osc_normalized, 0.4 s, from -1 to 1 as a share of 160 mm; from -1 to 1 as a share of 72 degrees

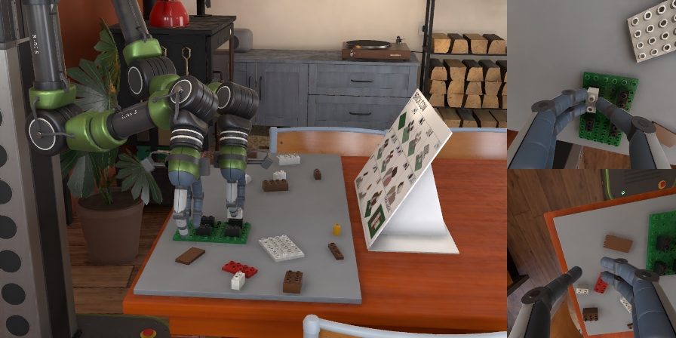R 388 -402 115, 0 0 -100, 8 100 0, 26, tips 0 -22 146, 12 21 147, -12 21 147. L 455 -196 66, 0 15 -99, -2 -99 -15, 9, tips 0 13 144, 12 -13 146, -12 -13 146. Base. Camera 604 -1505 610, -8 94 -33, 100 8 0

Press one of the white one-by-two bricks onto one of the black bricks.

[-0.002, 0.002, 0.002, 0.000, 0.000, 0.000, 0.59, 0.000, 0.000, 0.000, 0.000, 0.000, 0.000, 0.000, 0.000, 0.000, -0.012, 0.009, -0.073, 0.007, -0.001, 0.000, 1.00, 0.000, 0.000, 0.000, 0.000, 0.000, 0.000, 0.000, 0.000, 0.000, 0.000, 0.000, 0.000]
